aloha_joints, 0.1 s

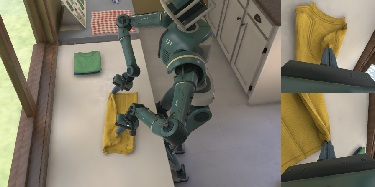R joints 81 11 -121 109 -145 78 30, 416 -18 789, 57 -3 -82, 82 -2 57, 2. L joints 66 78 -105 131 31 -54 163, 370 295 810, 46 -3 -89, 89 -3 46, 2. Torso joints 388. Base. Camera 255 1209 2053, 0 -69 -72, -100 0 0
[1.159, 1.357, -1.825, 2.288, 0.535, -0.944, 2.848, 0.02, 1.412, 0.188, -2.117, 1.905, -2.530, 1.362, 0.516, 0.02, 0.388, 0.000, 0.000, 0.000]

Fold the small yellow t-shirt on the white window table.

[1.144, 1.348, -1.829, 2.276, 0.514, -0.934, 2.862, 0.00, 1.410, 0.187, -2.119, 1.903, -2.533, 1.362, 0.517, 0.00, 0.388, 0.000, 0.000, 0.000]
